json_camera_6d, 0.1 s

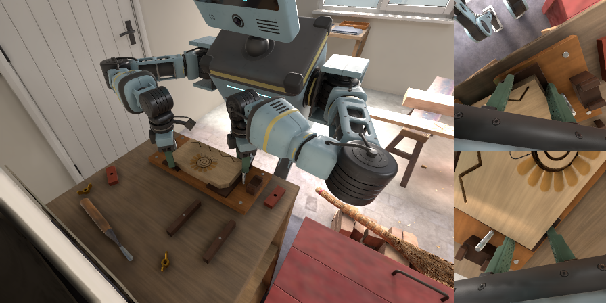R -188 20 742, 3 76 65, 22 63 -74, 53. L 49 37 713, 3 77 64, 23 62 -75, 53. Base. Camera 532, -2 -77 -64
{"right": {"position": [-0.188, 0.020, 0.742], "rotation": [0.976, -0.164, 0.145, 0.217, 0.635, -0.742], "gripper": 0.053}, "left": {"position": [0.049, 0.037, 0.713], "rotation": [0.973, -0.170, 0.157, 0.229, 0.615, -0.754], "gripper": 0.053}, "base": [0.000, 0.000, 0.000]}

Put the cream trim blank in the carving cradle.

{"right": {"position": [-0.181, 0.022, 0.740], "rotation": [0.977, -0.174, 0.121, 0.205, 0.624, -0.754], "gripper": 0.050}, "left": {"position": [0.041, 0.035, 0.715], "rotation": [0.978, -0.138, 0.159, 0.210, 0.630, -0.747], "gripper": 0.050}, "base": [0.000, 0.000, 0.000]}
